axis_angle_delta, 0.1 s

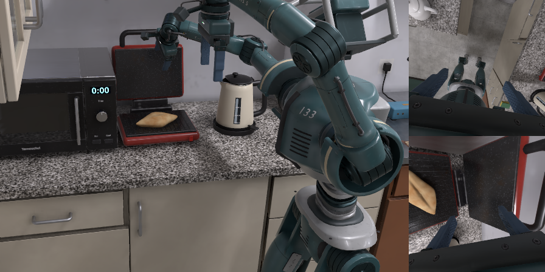R 338 -771 307, 6 -62 -78, 19 -76 62, 83. L 352 -10 526, 0 0 -100, 0 -100 0, 110. Camera 668 1105 915, -24 -86 -44, -97 24 5

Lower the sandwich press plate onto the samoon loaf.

right position: -1.3 -3.7 5.0; rotation: -0.84 -0.54 0.03 14.5; gripper: 4.6
left position: 0.0 0.0 0.0
